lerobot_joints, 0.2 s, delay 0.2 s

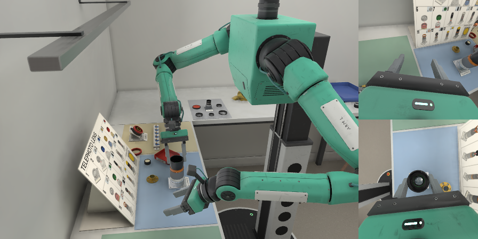R joints 66 19 -104 106 -116 47 -4, 408 102 123, -5 50 -86, 99 11 0, 56. L joints -34 48 8 122 -125 30 -14, 444 376 149, 74 -35 -57, -42 -91 0, 75. Torso joints 817. Base. Camera 482 1045 776, -8 -89 -44, -100 10 -1
{"right_j1.pos": 66.2, "right_j2.pos": 19.0, "right_j3.pos": -103.6, "right_j4.pos": 106.4, "right_j5.pos": -116.5, "right_j6.pos": 47.0, "right_j7.pos": -3.8, "right_grip.pos": 51, "left_j1.pos": -34.4, "left_j2.pos": 47.5, "left_j3.pos": 8.5, "left_j4.pos": 122.0, "left_j5.pos": -124.5, "left_j6.pos": 29.8, "left_j7.pos": -14.4, "left_grip.pos": 68, "t1.pos": 816.6, "forward.pos": 0.0, "left.pos": 0.0, "turn_left.pos": 0.0}

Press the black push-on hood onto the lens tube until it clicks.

{"right_j1.pos": 65.7, "right_j2.pos": 19.0, "right_j3.pos": -103.8, "right_j4.pos": 105.9, "right_j5.pos": -117.0, "right_j6.pos": 46.5, "right_j7.pos": -4.0, "right_grip.pos": 41, "left_j1.pos": -34.3, "left_j2.pos": 47.6, "left_j3.pos": 8.4, "left_j4.pos": 121.9, "left_j5.pos": -124.5, "left_j6.pos": 29.8, "left_j7.pos": -14.4, "left_grip.pos": 68, "t1.pos": 816.4, "forward.pos": 0.1, "left.pos": -0.1, "turn_left.pos": 0.0}
